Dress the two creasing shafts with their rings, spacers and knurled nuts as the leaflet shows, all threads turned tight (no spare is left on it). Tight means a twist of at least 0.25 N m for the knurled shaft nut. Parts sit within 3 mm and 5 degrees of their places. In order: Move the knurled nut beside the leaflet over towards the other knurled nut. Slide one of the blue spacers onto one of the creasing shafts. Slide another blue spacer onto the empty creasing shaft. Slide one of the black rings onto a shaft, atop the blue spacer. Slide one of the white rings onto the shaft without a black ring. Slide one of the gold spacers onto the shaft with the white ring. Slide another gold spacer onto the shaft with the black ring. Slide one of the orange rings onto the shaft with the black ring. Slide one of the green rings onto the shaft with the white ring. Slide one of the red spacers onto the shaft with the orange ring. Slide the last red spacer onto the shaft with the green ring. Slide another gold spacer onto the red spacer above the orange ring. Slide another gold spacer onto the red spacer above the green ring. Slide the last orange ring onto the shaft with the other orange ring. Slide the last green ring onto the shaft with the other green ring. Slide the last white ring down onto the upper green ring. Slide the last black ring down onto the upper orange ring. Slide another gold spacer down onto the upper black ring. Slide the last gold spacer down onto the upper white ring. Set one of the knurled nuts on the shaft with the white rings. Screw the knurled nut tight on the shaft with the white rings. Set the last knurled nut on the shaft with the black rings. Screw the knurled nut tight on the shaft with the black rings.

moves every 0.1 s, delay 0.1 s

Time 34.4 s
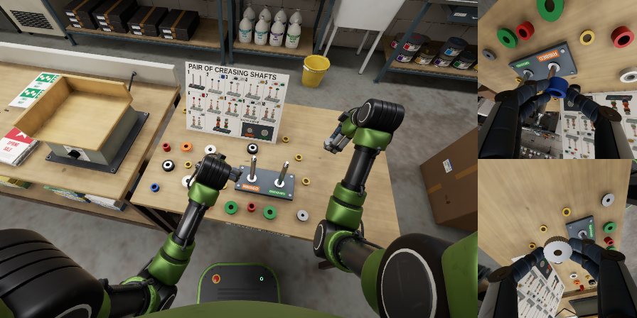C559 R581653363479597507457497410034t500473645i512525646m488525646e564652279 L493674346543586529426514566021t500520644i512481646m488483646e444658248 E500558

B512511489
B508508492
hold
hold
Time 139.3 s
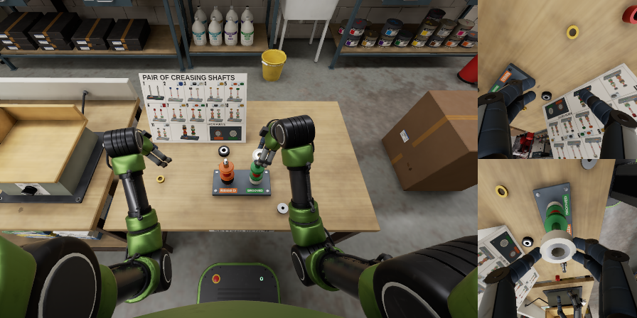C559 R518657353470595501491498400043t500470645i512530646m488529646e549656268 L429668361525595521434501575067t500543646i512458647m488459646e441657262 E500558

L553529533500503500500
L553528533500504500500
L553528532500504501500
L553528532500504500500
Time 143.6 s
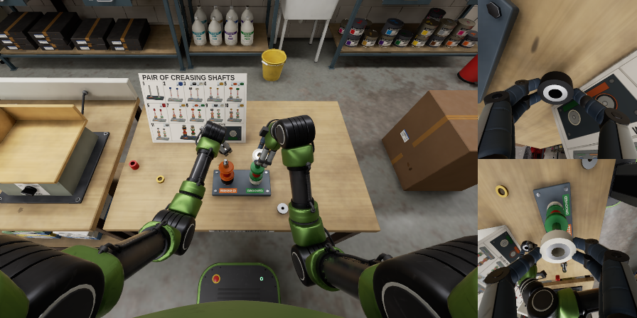C559 R518657353470595501491498400043t500470645i512530646m488529646e549656268 L482699392526595515443502582043t500529644i512469646m488469646e454649285 E500558

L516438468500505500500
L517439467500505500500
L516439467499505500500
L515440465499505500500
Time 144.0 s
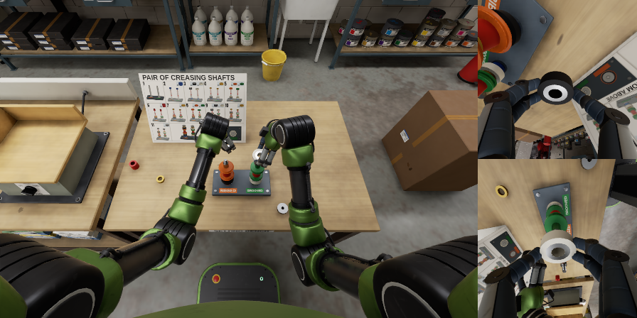C559 R518657353470595501491498400043t500470645i512530646m488529646e549656268 L487679382526595515448501585043t500529644i512469646m488469646e454651281 E500558

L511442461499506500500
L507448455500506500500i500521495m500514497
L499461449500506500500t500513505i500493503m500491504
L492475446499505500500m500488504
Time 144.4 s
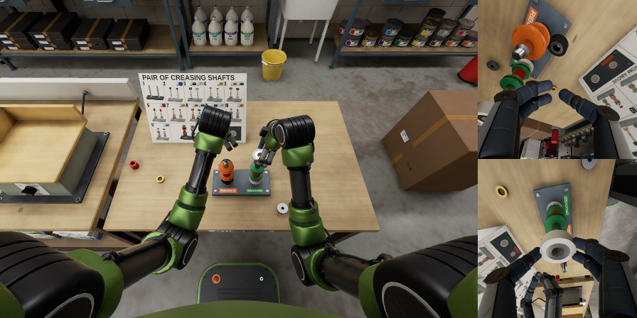C559 R518657353470595501491498400043t500470645i512530646m488529646e549656268 L490660368527595513453501588008t500511639i512486642m488485643e456652278 E500558

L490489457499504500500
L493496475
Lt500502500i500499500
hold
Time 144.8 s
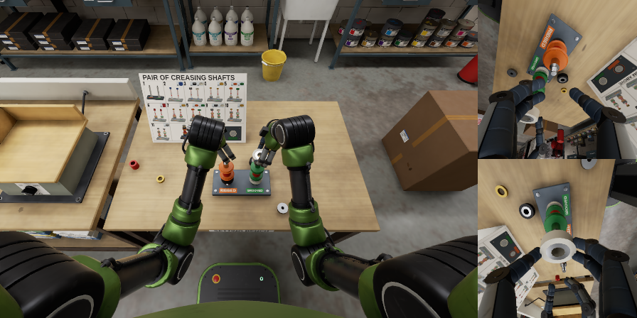C559 R518656353470595501491498400043t500470645i512530646m488529646e549656269 L488655356528595512457501590037t500527646i512473647m488474646e453655271 E500558

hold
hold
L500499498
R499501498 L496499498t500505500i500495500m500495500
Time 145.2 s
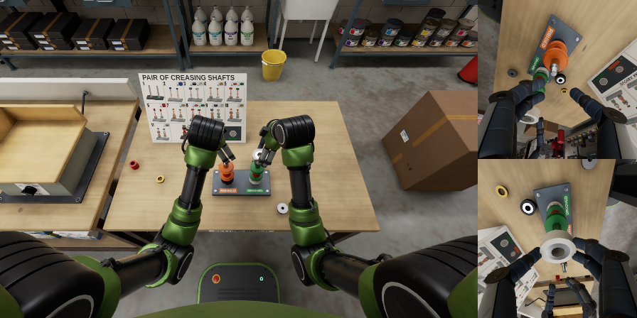C559 R518657353470595501491498400043t500470645i512530646m488529646e549656268 L487656355528595511457502590037t500528645i512473647m488473646e453655270 E500558

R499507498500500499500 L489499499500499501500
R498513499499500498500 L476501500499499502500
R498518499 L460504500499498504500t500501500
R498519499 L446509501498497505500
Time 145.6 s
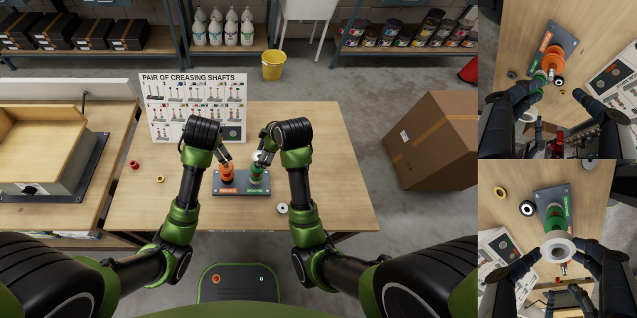C559 R517660353471596500491497400043t500470645i512530646m488529646e549656267 L483656356526596511456502590046t500533645i512469647m488469647e452655270 E500558

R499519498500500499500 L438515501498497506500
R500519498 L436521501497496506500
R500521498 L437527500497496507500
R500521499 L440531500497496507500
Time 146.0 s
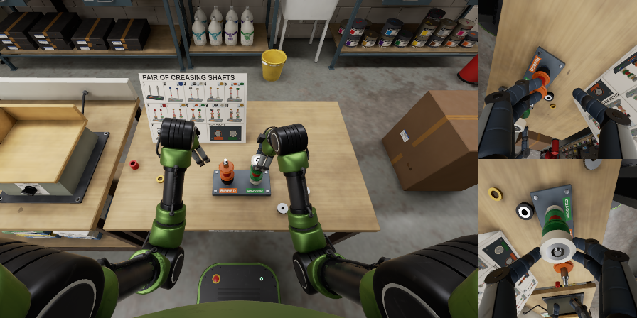C559 R517666353472596500491497400043t500469645i512530646m488529646e550657264 L462661356520598509453502588047t500533645i512468647m488469647e448656267 E500558

R501518499 L442536500497496507500
R501512499t500511498i500490498m500491498 L445539501497496507500
Rt500501500i500499500m500499500 L446542501497496507500
R500504498t500499500i500501500m500501500 L447542501498497507500
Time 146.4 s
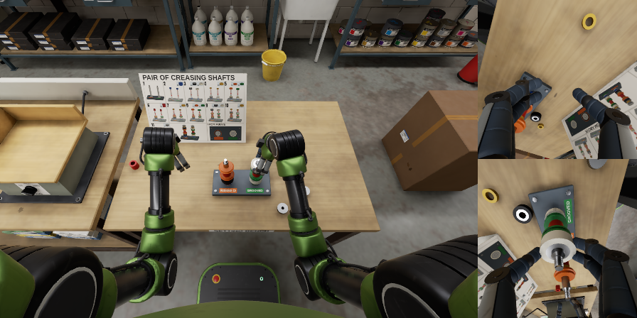C559 R517672353472596500491497400043t500469645i512530646m488529646e551657261 L442674357512599506449501586047t500533645i512468647m488469647e444657262 E500558

Rt500498500i500503500m500503500 L447543501498497507500
Rt500497500i500504500m500504500 L448543501498497507500
R501500499t500493500i500507500m500508500 L449541501497496507500
Rt500492500i500507500m500508500 L455536500498497506500
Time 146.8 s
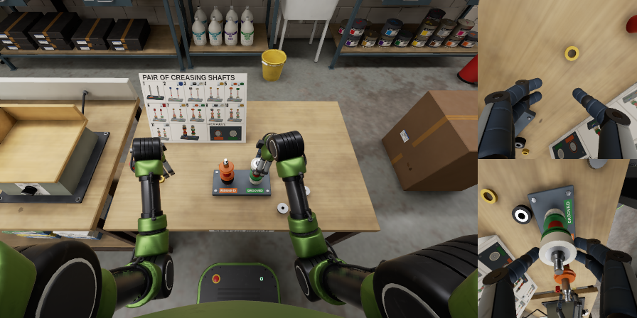C559 R517673353472596500491497400050t500466645i512533646m488532646e551657260 L424689358505600503445500584047t500533645i512468647m488469647e442657259 E500558

Rt500495500 L465527500499497504500
Ri500503500 L478517500500499503500
L489508500500499502500
hold
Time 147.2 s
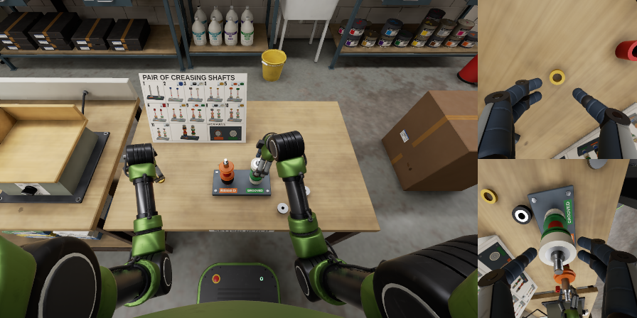C559 R517673353472596500491497400062t500460645i512539646m488539646e551657260 L412698358500600501443500582047t500533645i512468647m488469647e441657260 E500558

hold
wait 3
L501499499
L502499499
hold
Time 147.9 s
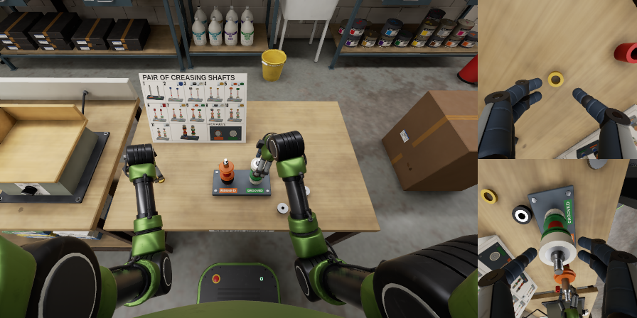C559 R517673353472596500491497400063t500460645i512539646m488539646e551657260 L411698358500600501443499582047t500533645i512468647m488469647e441657260 E500558

hold
hold
R506494498 L501506499
R513489498t500498500i500502500m500502500 L501515499t500496500i500504500m500504500
R526481500500501500500 L501526499t500496499i500503499m500503499
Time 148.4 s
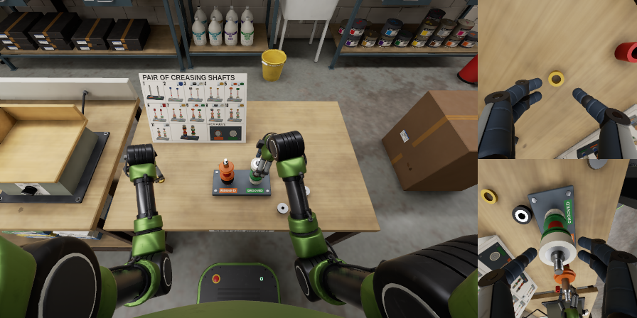C559 R518673353472596500491497400063t500460645i512539646m488539646e551657260 L412699358500600501443499582047t500533645i512468647m488469647e441657260 E500558

R536477502499503499500 L501532499t500497500i500503500m500503500
R539479507498509498500 L500529499t500496499i500504499m500503499
R536486511496515496500 L500522499t500491498i500507499m500506499
R531494516495519494500 L500512499t500494500i500506500m500506500
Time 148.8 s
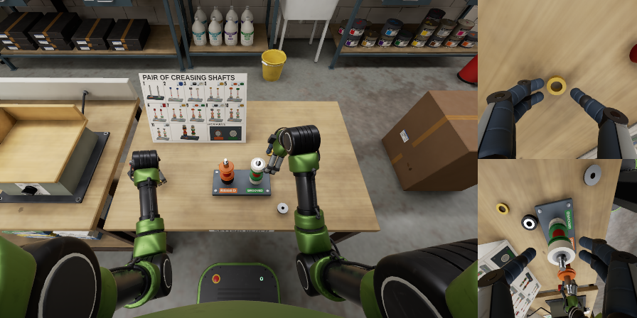C559 R528666354473596500487497401066t500458645i512541646m488541646e552657263 L412709358500600500443499582039t500528645i512472646m488472646e441657259 E500558

R528498519494520493500 L500506499i500503501m500504501
R522505521494521493500 Lt500497500i500503500m500503500
R516510522494521493500 Lt500490497i500508498m500507498
R507516521495521493500 Lt500487495i500511496m500510497
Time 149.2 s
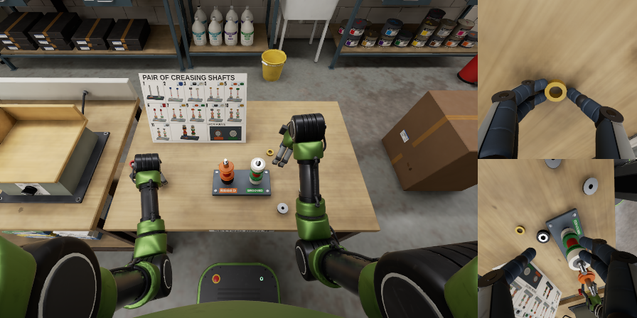C559 R538665360479598499465492407066t500458645i512541646m488541646e551655271 L412712358500600501443499582028t500522645i512477646m488477646e441657259 E500558

R500518519495521493500 Lt500490497i500508498m500508498
R494519515495521493500 Lt500492498m500509498
R492518513495521493500 L500498499
R489518511495521494500 L500493499
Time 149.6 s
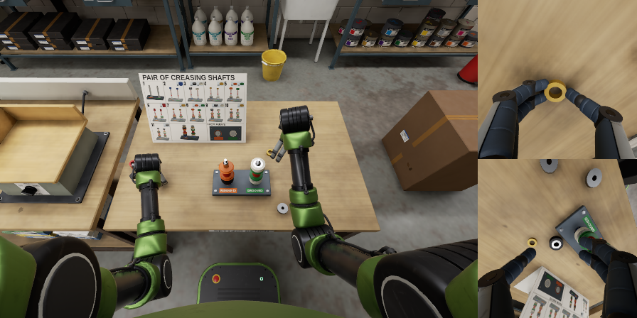C559 R539671367486599497442489419066t500458645i512541646m488541646e549653278 L412712358500600501443499582025t500520644i512479646m488478646e441657258 E500558

R488519511495521494500 L502484499500501500500m500508498
R486521511495521494500 L508470499500503500500
R484523511495521493500 L517459498500505500500
R482524512495521493500 L529457497500509500500
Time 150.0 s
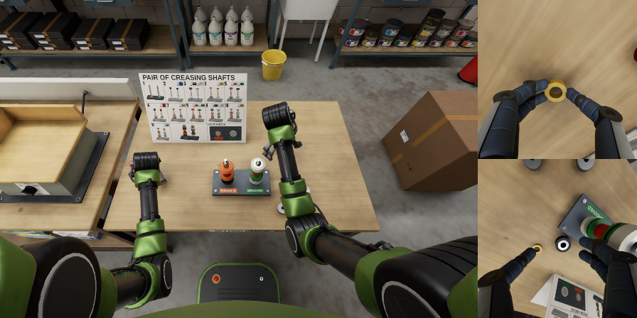C559 R536678371492599493423490437066t500458645i512541646m488541646e545650285 L413708358500600501444499583025t500521644i512479646m488478646e442657258 E500558

R481525512494521494500 L538462496500512500500t500490497
R480526513494521494500 L536472497500512500500t500489496i500509497m500510497
R479527513495521494500 L527481498500509500500t500487496i500510497m500511497
R479526512495520494500 L515489499i500511497
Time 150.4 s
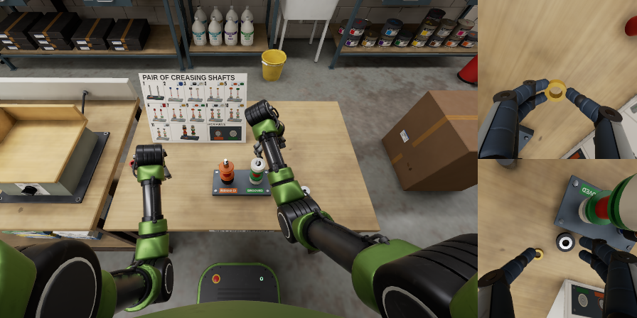C559 R529687375497599487409492459066t500458645i512541646m488541646e540645294 L423694357499600501454499589024t500520644i512479646m488478646e443658257 E500558

R480524511495519495500 L506495499500502499500t500492498i500507498m500508498
R485519508496515496500 L502498499
R489513506498511497500
hold
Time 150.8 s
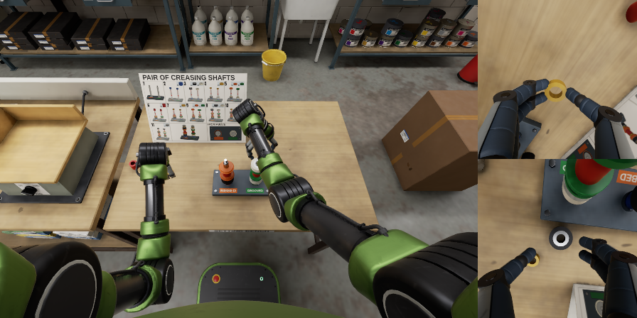C559 R522696379501598481402497481066t500458645i512541646m488541646e534636305 L427692357500600501458499591025t500520645i512479646m488478646e443658256 E500558

hold
hold
R501499499500500500500
R501500499
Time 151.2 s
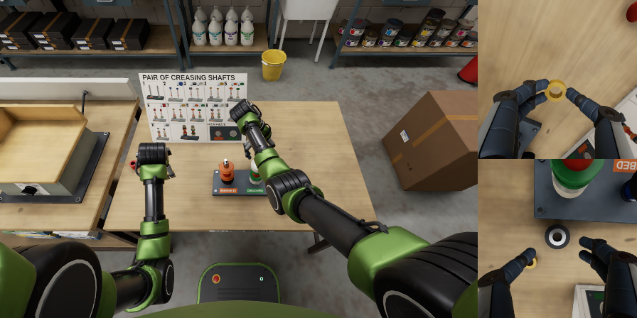C559 R521697380501598480401498486066t500458645i512541646m488541646e532633308 L427692357500600501458499591025t500521645i512479646m488478646e443658256 E500558

hold
hold
hold
hold
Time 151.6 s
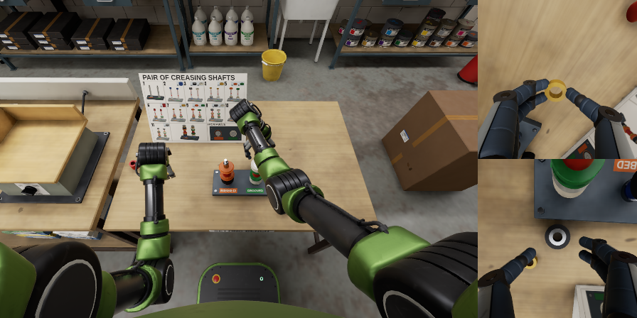C559 R521697380501598480401499486066t500458645i512541646m488541646e532633308 L427692357500600501458499591025t500521645i512479646m488478646e443658256 E500558

R501499498
hold
R501499498
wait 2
R501506497t500504500i500496500m500497500
R501514496t500506500m500496500
R502526493t500503500m500497500
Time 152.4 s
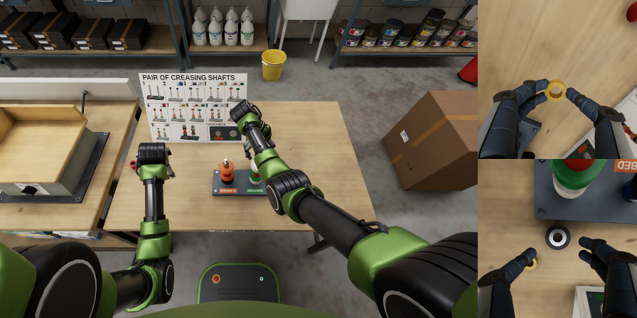C559 R521698380501598480401499486063t500460645i512540646m488540646e532633307 L427692357500600501458499591025t500521645i512479646m488478646e443658256 E500558

R502532492t500507500i500495500m500495500
R501529492t500499500i500499500m500499500
R501521494t500503500i500497500m500497500
R501511496t500505500i500495500m500495500
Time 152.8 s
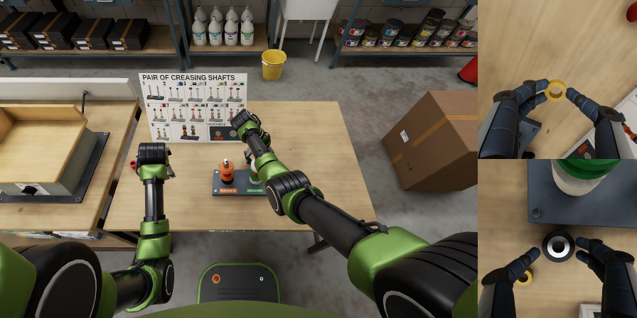C559 R521708377501598480401499486055t500464645i512536646m488536646e532633307 L427692357500600501458499591025t500521645i512479646m488478646e443658256 E500558

R501506498t500505500
Rt500505500i500495500m500495500
Rt500504500i500499500m500495500
Rt500501500m500499500
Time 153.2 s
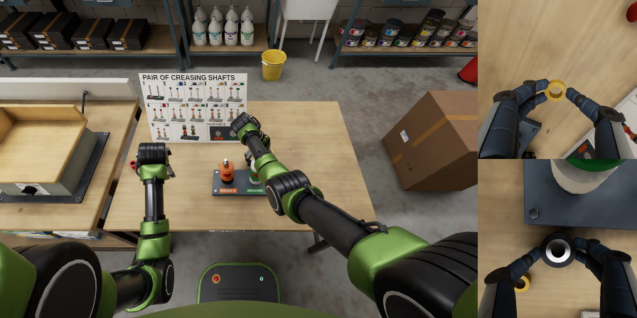C559 R521711377501598480401499486046t500469645i512532647m488531647e532633307 L427692357500600501458499591025t500521645i512479646m488478646e443658257 E500558

Rt500508498i500493499m500494499
Rt500516495i500486497m500488497
Rt500521493i500482496m500483496
hold
R500498499t500520494i500482496m500483496
R500492501
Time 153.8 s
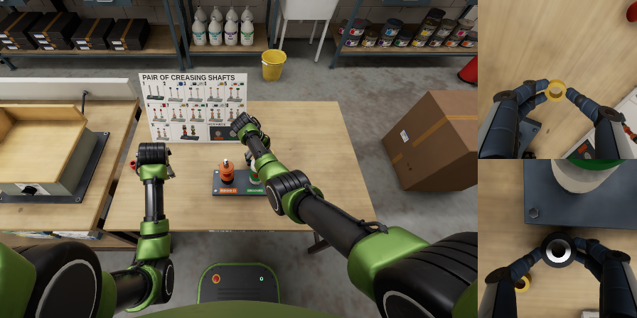C559 R521711377501598480401498486043t500471644i512531646m488530646e532633307 L427692357500600501458499591025t500521645i512479646m488478646e443658256 E500558

R500483503
R499468506500499500500
R497457505500497500500
R492452500500491500500
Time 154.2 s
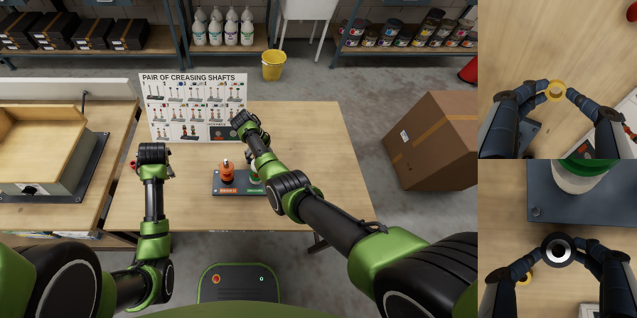C559 R521706378501598480401498486042t500471644i512531646m488530646e532633307 L427692357500600501458499591025t500521645i512479646m488478646e443658256 E500558

R488455493500484500500
R484459487500480500500
R482461485500478500500
R482461484500478500500
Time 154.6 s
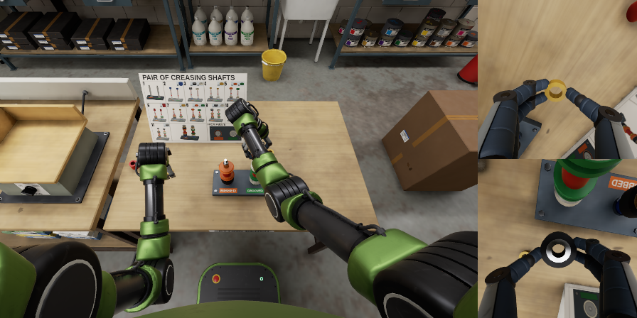C559 R518691378504598481404498471042t500471644i512531646m488530646e531637303 L427692357500600501458499591025t500521645i512479646m488478646e443658256 E500558

R481461484500477500500
R481462484499477500500
R481462483499478500500
R482463483499478500500
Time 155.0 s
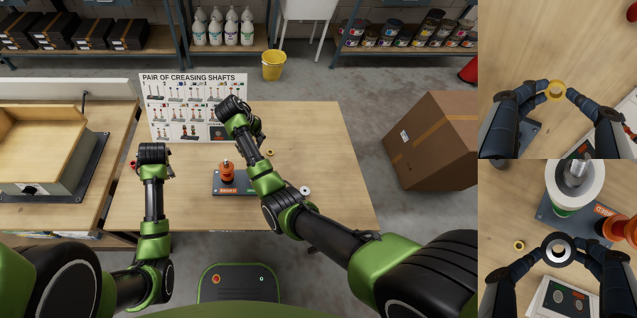C559 R511678373509598483415498447042t500471644i512531646m488530646e529640297 L427692357500600501458499591025t500521645i512479646m488478646e443658257 E500558

R482465483500478500500
R482468484500477500500
R482472484500477500500
R482475484500478500500
